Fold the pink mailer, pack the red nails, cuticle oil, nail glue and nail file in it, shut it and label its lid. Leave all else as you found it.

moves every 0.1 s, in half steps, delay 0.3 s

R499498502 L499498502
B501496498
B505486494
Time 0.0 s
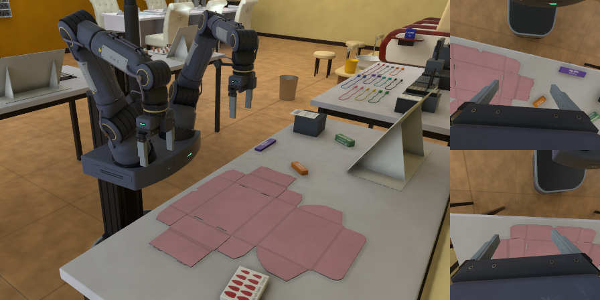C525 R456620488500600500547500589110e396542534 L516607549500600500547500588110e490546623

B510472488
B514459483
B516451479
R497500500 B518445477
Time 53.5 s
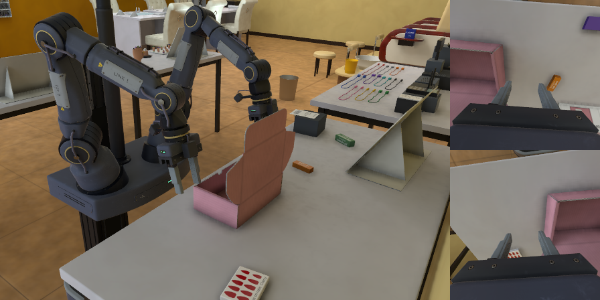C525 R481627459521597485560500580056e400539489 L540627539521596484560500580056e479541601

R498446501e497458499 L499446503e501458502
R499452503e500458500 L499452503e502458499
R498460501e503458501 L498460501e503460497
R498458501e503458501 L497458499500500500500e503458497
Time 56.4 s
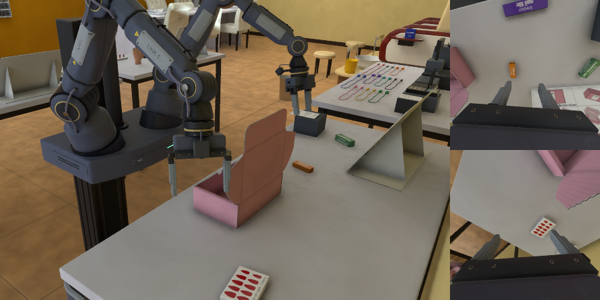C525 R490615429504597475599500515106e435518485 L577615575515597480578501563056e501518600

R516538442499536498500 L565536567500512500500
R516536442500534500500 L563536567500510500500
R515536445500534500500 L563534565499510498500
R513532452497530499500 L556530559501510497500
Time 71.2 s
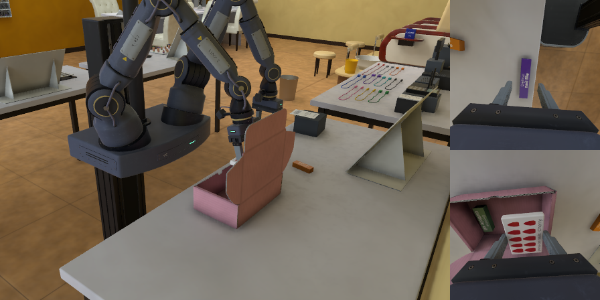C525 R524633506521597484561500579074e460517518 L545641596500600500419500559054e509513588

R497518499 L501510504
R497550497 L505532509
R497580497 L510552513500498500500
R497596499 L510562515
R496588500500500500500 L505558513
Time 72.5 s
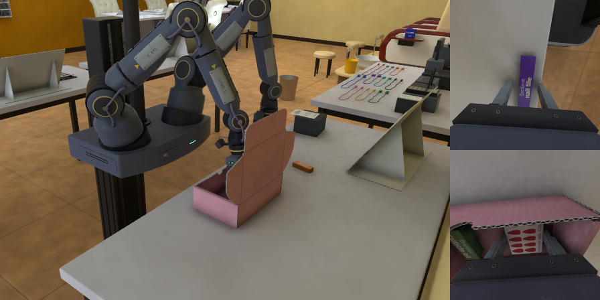C525 R523657506521597484561500579074e477531522 L547659599500600500419500558054e527525591

L498498501
R499498498
hold
hold
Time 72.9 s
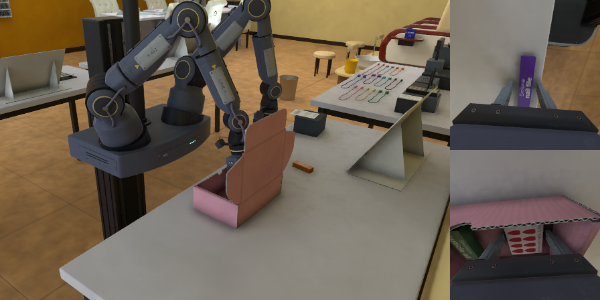C525 R523658506520597484561500579087e477531522 L547659599500600500419499558043e527525591

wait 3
R497464499 L497464499
R497426499 L495432491499504498500
R496392500 L483428455499520498500
R489388494 L472446417500538500500
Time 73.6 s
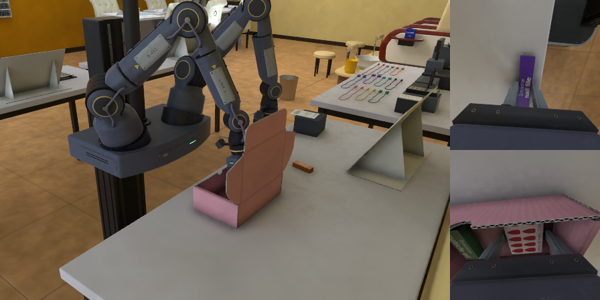C525 R524658506521597484561500579087e477531522 L547659599500600500419499558027e527525591

R466410462504500505500 L465462389501550502500
R434448429506500509500 L462478380501554502500
R417476408508500510500 L460486376500556500500
R412486406508500510500 L459484379499556498500
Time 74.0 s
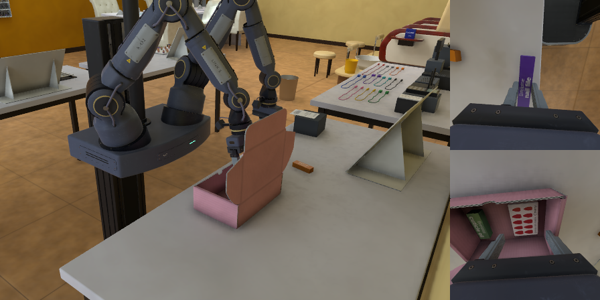C525 R523638505521597484561500579087e463519518 L544646591500600500428500570027e513515586

R412492408506500510500 L460484380498556501500
R416492412506500510500 L464486385498552501500
R419494414506500510500 L465486387498550501500e463508454
R423492418505500509500 L465486393500546500500e464510456
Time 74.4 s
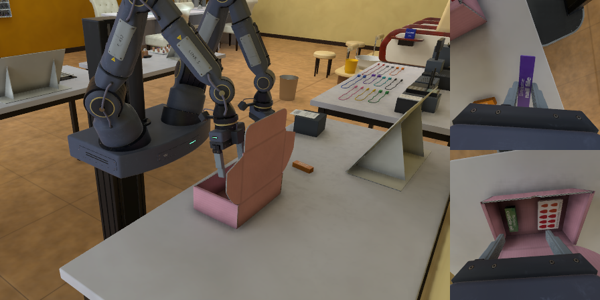C525 R507630488515598490561499579087e449512502 L536642564500600501462500593027e501513574

R425492422505500509500 L466486397500542500500
R428492425505502509500 L468488401498540501500
R433494427505502507500 L470488407498538501500
R436494430503500507500 L471488410498534501500
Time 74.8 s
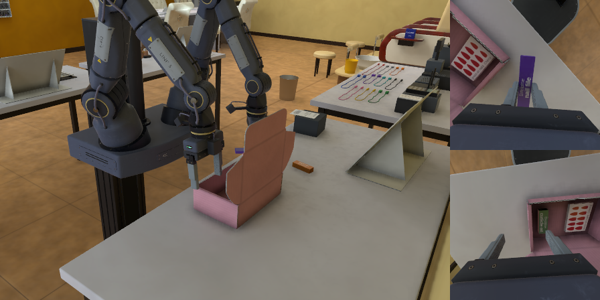C525 R490629469508600495560499580087e437512490 L528639540500600501498499600027e493515565

R442494439503500507500 L471488410500534500500
R451494451502500506500 L471490410500536500500
R472496472 L471490410498536501500
R491498493 L472488412498534501500
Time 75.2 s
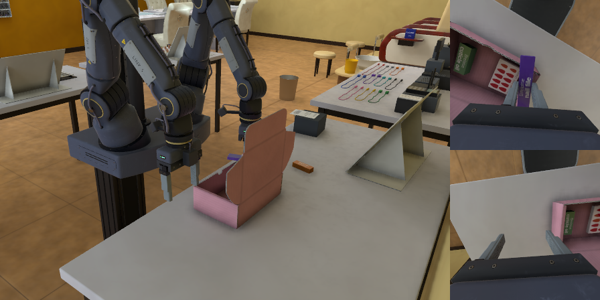C525 R475628453503600499561499579087e428512484 L522637519500600500527500596027e489518558

L476488421498530501500
L479490435498524501500
R499498503 L487494462498514501500
L496498489499506498500
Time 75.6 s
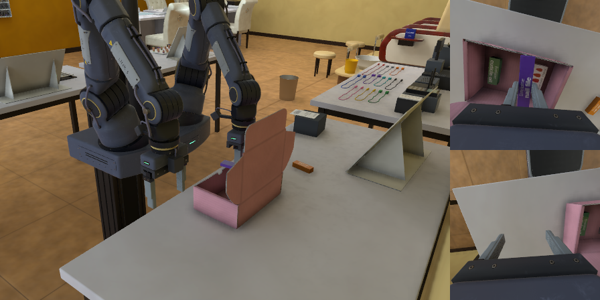C525 R468627446500600500561500579087e426513482 L515634499500600501551500586027e487523550

hold
L500498504500500500500
L499498503
hold
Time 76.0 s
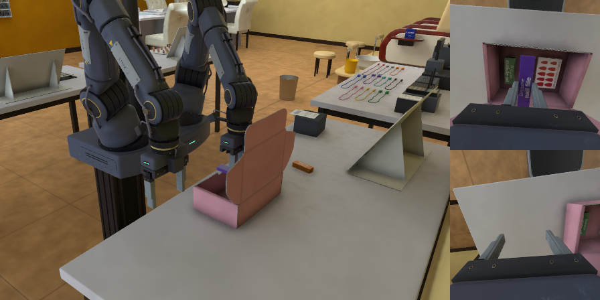C525 R468627446500600500561500579087e426513482 L513633490500600500561500579027e486526546

hold
R501498504 L500500504
L502500506
R501498504
hold
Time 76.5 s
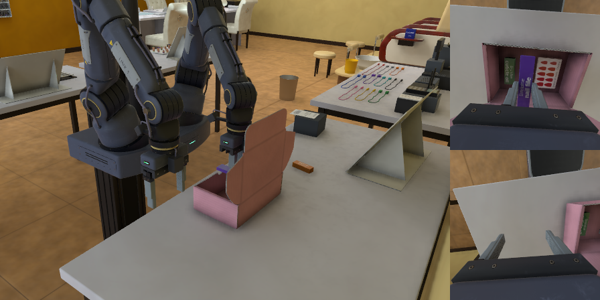C525 R468627446500600500561500579087e426513482 L512633490500600500561500579027e486526546

L499498503
hold
L499516503
L501548502500502500500
L501580502
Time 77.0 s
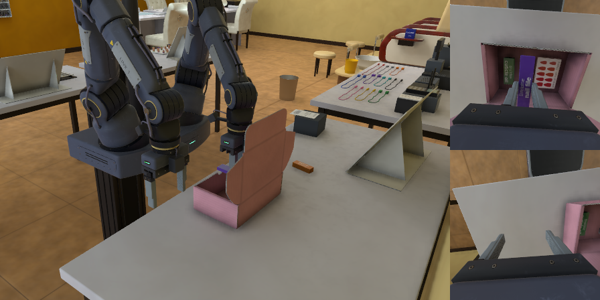C525 R469627446500600500561500579087e426513482 L513634491500600500561500579027e486526546

L501596502e510552455
L499588503
L499566503
L499536503498500501513
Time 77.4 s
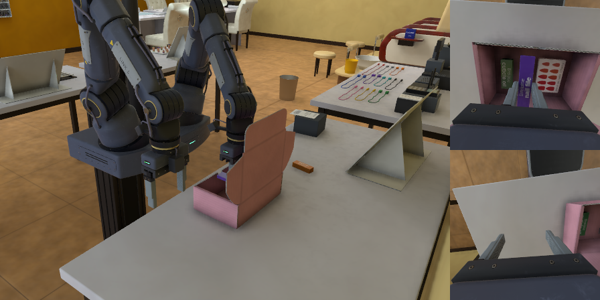C525 R469627446500600500561500579087e426513482 L513643491500600501562499579027e488531542

L499512503
hold
hold
hold
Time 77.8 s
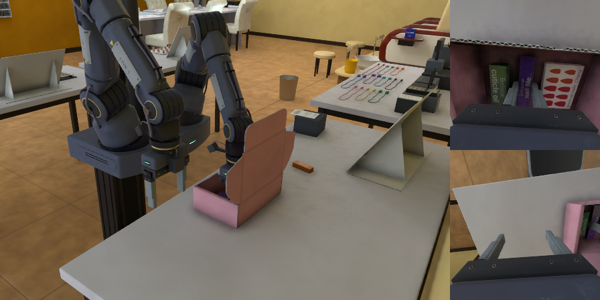C525 R469627446500600500561500579087e426513482 L513658491500600501561500579027e490539536

hold
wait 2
L501462502
L501420502
L501386504
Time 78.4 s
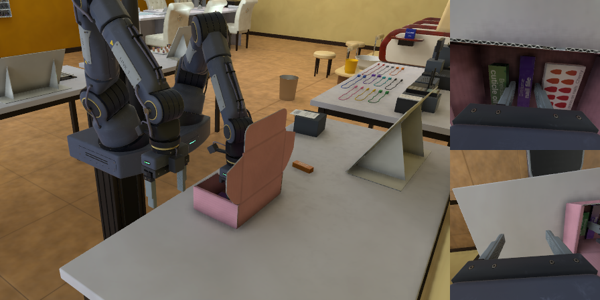C525 R469627446500600500561500579087e426513482 L513658491500600500561500579040e490539535

L507382512500500500512
L537412546500502500500
L568452581500504500500
L588480603500506500500
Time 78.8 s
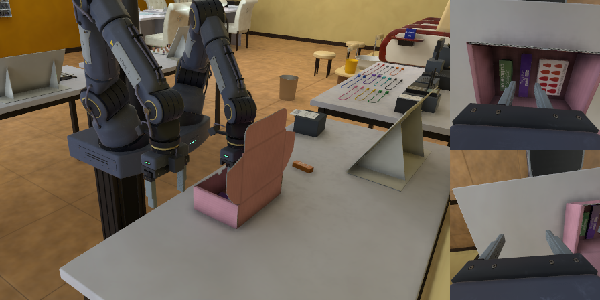C525 R469627446500600500561500579087e426513482 L513640491500600500561500579040e488531542

L591492606500506500500
L588496605502506499500e547484550
L588496605502506499500e546488551
L592496608502506499500e550492556
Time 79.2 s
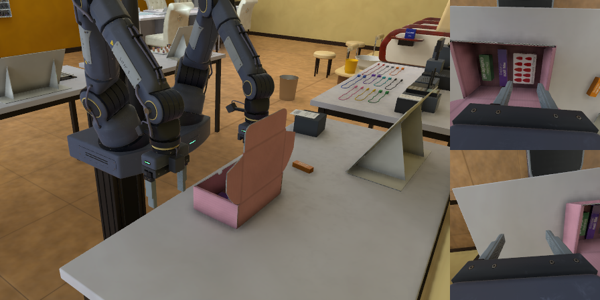C525 R469627446500600500561500579087e426513482 L528631508500600499564501577052e494521555

L591496606500506500500e550496558
L590494604500506500500e546500553
L591496602500506500500
L592508588500506500500
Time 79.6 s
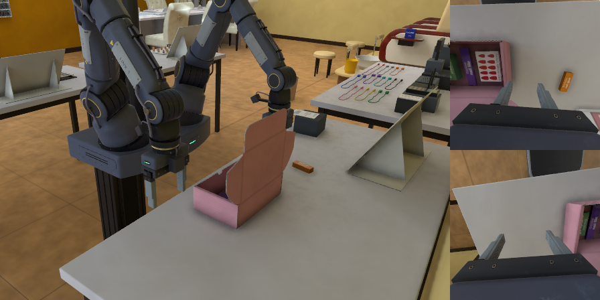C525 R469627446500600500561500579087e426513482 L547630530500600500567500574052e505518567

L591524574
L561548545502504499500
L525560520
L504542505
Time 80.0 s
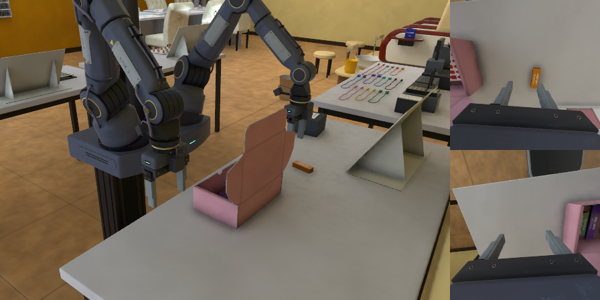C525 R469627446500600500561500579087e426513482 L567631550499600500571501571052e515519578

L498514501499500498500
hold
hold
hold
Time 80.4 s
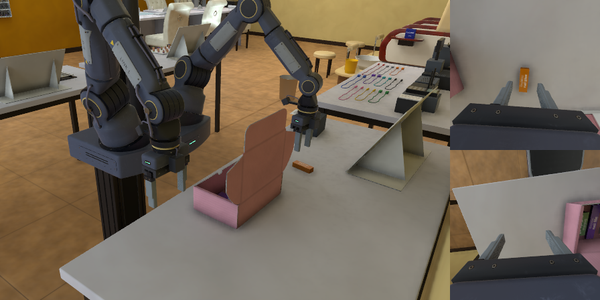C525 R469627446500600500561500579087e426513482 L573641554499600500572500570052e524526577

hold
hold
L499498498
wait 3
L505526496
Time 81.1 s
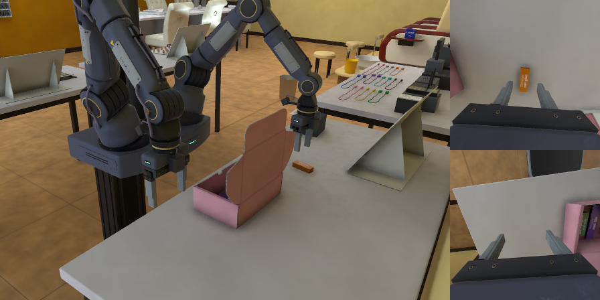C525 R469627446500600500561500579087e426513482 L573641553500600500572500570052e524526577

L509552490
L510564487
L509560490
L503552497
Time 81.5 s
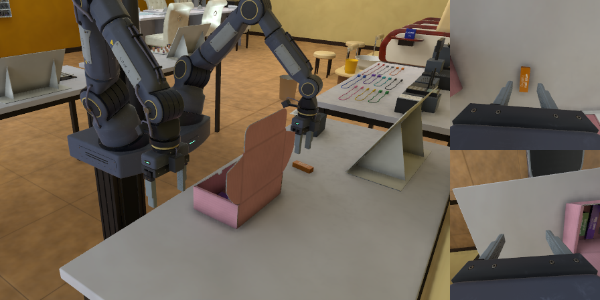C525 R469627446500600500561500579087e426513482 L574644552500600500572500570052e525527576

L500540500
L499522503
L498508501
hold
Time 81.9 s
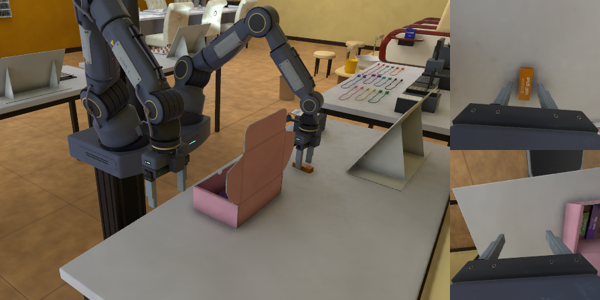C525 R469627446500600500561500579087e426513482 L575657551500600500572500570052e531536572

L498498501500500500469
hold
hold
hold
hold
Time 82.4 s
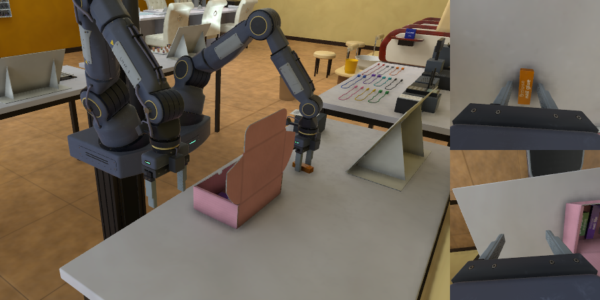C525 R469627446500600500561500579087e426513482 L575659551500600500572500570052e532538571

hold
hold
hold
L498498501500500500495
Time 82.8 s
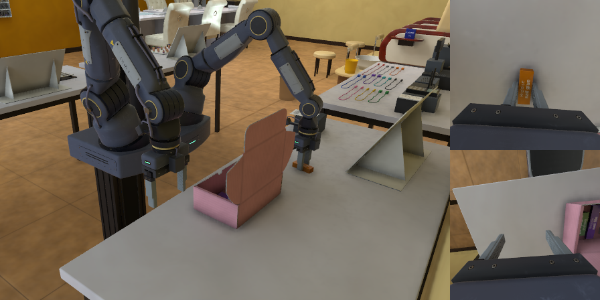C525 R469627446500600500561500579087e426513482 L575659551500600500572500570026e532538571

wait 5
L499466503
L499428503
L498396501500498500500
L493388498500496500500
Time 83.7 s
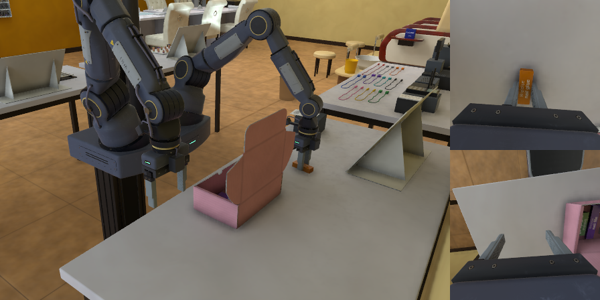C525 R469627446500600500561500579087e426513482 L575658551500600501572500570025e532538571

L464400490500494500500
L431428478500494500500
L409462454500494500500e436462484
L402488431500494500500
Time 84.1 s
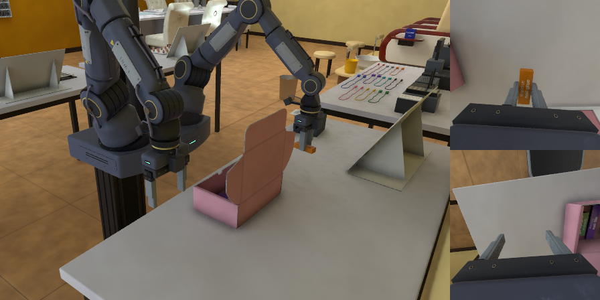C525 R469627446500600500561500579087e426513482 L574637550500600500570500571025e524526576

L402498414501494502500
L409500409501494502500
L413500409500494500500
L412500408500494500500
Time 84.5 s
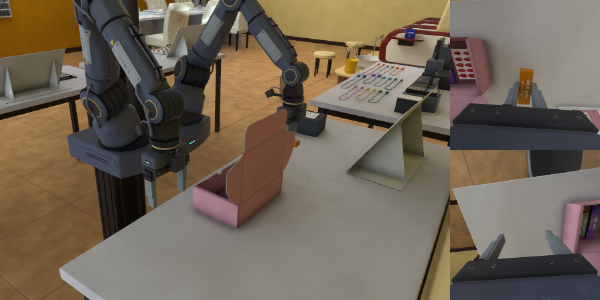C525 R469627446500600500561500579087e426513482 L555630539500600500567500574025e511517575

L415500409
L422504415498496501500
L435514433498496501500
L453522452498496501500
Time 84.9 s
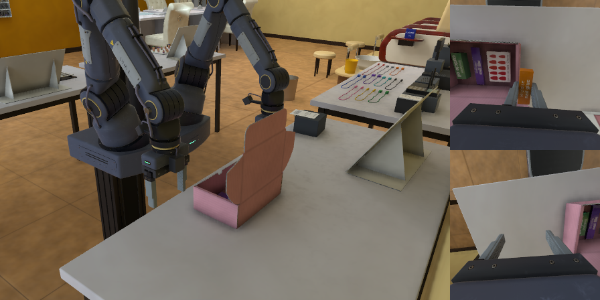C525 R469627446500600500561500579087e426513482 L536630519500600501564499577025e500518564

L478516476
L493504494
hold
hold
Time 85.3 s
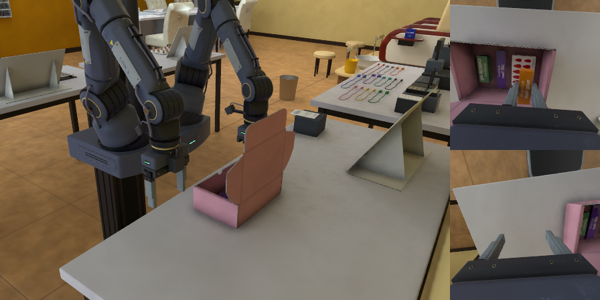C525 R469627446500600500561500579087e426513482 L524633505500600500561500579025e494521555

hold
hold
L500500504
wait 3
L499526503
L499558503500498500500
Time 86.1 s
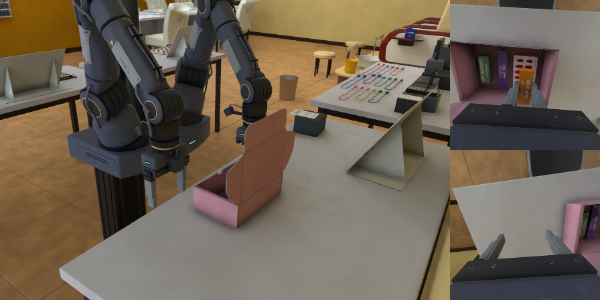C525 R469627446500600500561500579087e426513482 L524634505500600500561500579025e493521554

L499578503
L501580502
L501564502
L499542503499500498513
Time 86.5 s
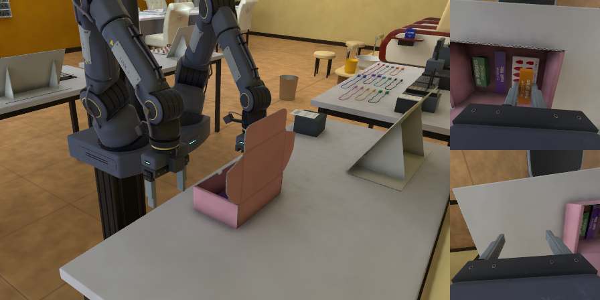C525 R469627446500600500561500579087e426513482 L524642505500600500561500579025e495524551

L499518503
hold
hold
hold
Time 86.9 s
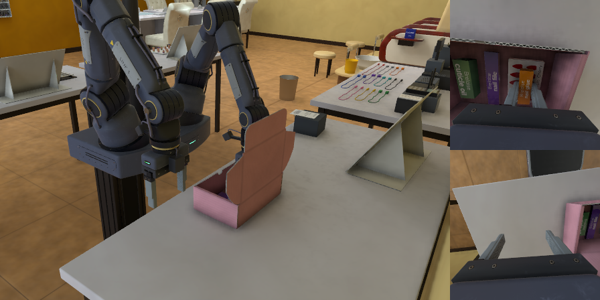C525 R469627446500600500561500579087e426513482 L524654505500600500561499579027e498532544

hold
R513464510500500500460 L501462502
R526428518500500500460 L500422504500500500462e477456535
R537396524500500500460 L493392516497500499500e467438554
R543382528500500500460 L484390530497500497500
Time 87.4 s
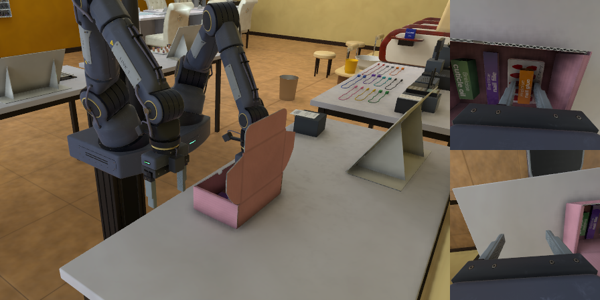C525 R469627446500600500561500579087e426513482 L524654505500600500561499579038e498532544

R548376530500500500460 L468424566493500494500
R551382532500500500460 L459466600492500490500
R562392538500500500460 L489476603488500485500
R575412544501500502460 L531468585485500482500
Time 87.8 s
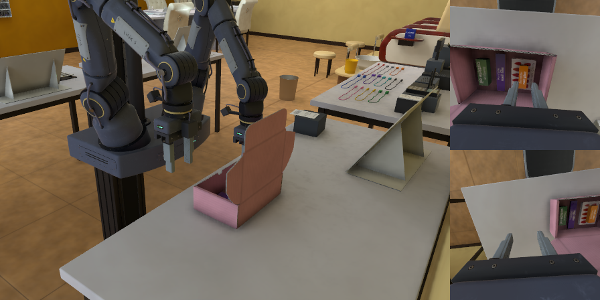C525 R476608450500600500561500579052e420509488 L522634508502600498561500579027e491520555

R586442550501500502470 L571464543486500486500
R594466554 L595466506489500489500
R591486552 L604468485492498490500
R589494551 L600468482494500490500
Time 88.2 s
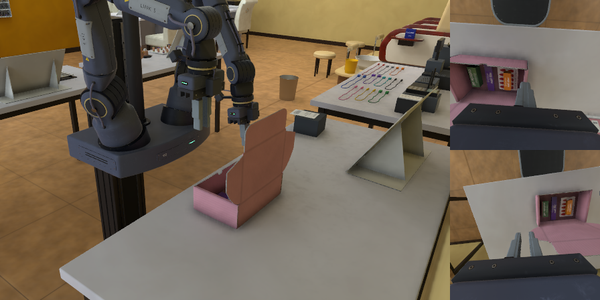C525 R489585457500600500561500579016e421508492 L521627527511599489561502579000e486508574

R588498554 L598466481492500490500
R589500553 L598468481492500490500
R578500547 L586472484492500490500
R565500539 L572476487494500491500
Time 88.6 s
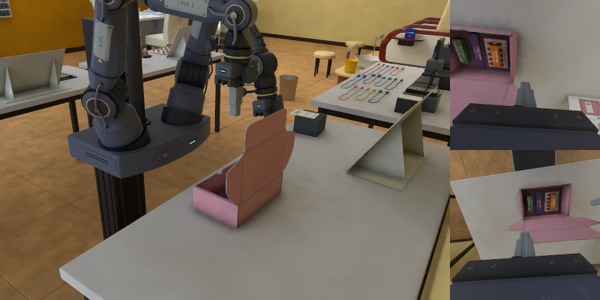C525 R511580470499600500561500579000e435510493 L545619526519596482561503579000e493509579

R532498522 L540484493496500495500
R509498507
hold
hold
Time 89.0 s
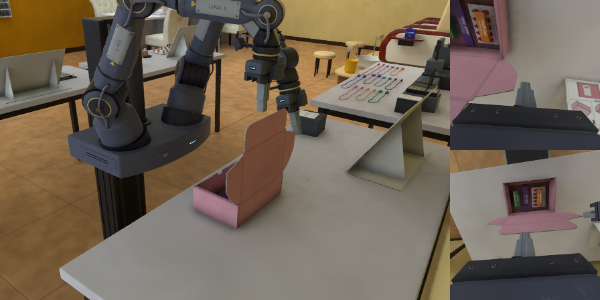C525 R527581479499600500561501579000e450515496 L562614522525594477561503579000e501511578

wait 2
R496500500
R495500498 L497498499
hold
R498498501
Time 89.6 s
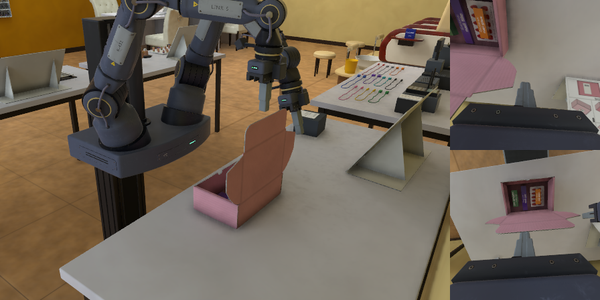C525 R527580479500600500561500579000e451515496 L563614522525594477561504579000e501511579

hold
hold
R498514501
R499528503
R498528501
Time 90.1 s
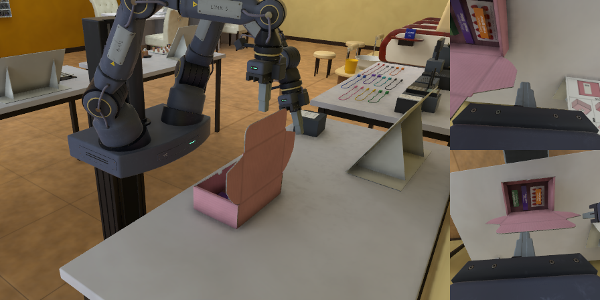C525 R527581478500600500561500579000e451515496 L563614522525594477561504579000e501512578

R496520501
R488512509
R479508517
R472510522
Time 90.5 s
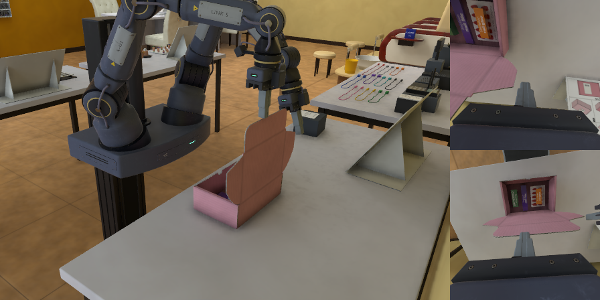C525 R527585479500600500561500579000e451515496 L563614522525594477561504579000e501512578

R468514523 L498500501
R465518526
R460522531
R457530534
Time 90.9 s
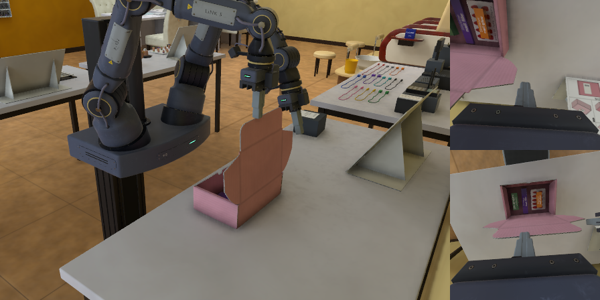C525 R523586482500600499561500579000e448513496 L562614522525594477561504579000e501511578

R454540535
R454556535
R459568531
R471570524
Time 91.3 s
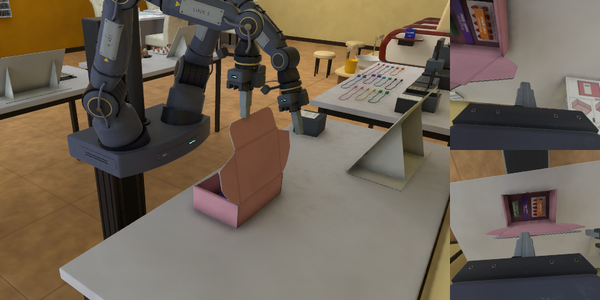C525 R515589488500600500561500579000e441510498 L562614522525594477561503579000e502512578

R482568514
R500564500
R515556488
R524548480
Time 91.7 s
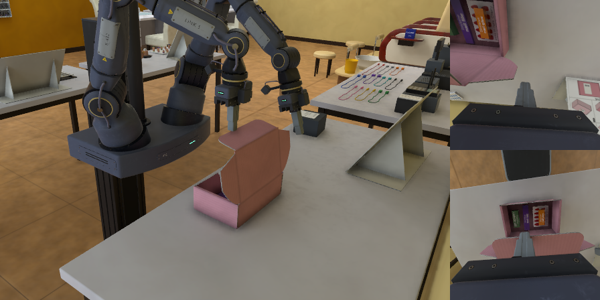C525 R508602494500600500561500579000e437509498 L562614522525594477561504579000e502512578

R522534481499500498500
R489510494493500488500
R449490503485500478500
R423478485481500473500
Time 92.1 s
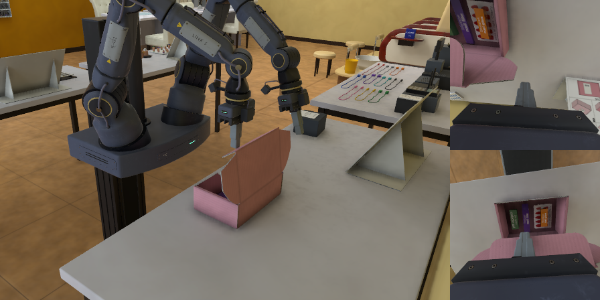C525 R512613491500600500561500579000e445512497 L562614522525594477561504579000e502512578

R421480451482500475500
R430490414486500480500
R442500385492500484500
R456504376495500487500
